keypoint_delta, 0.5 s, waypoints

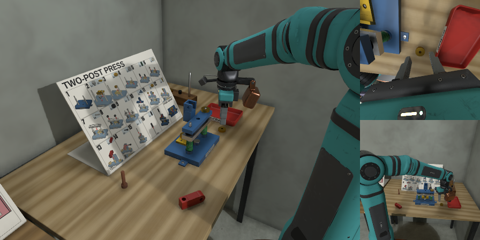R 165 469 815, 0 100 -1, 13 1 99, 46. Camera 530, 1 51 86, 100 -1 0

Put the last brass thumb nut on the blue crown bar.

R501545499505500501498499502
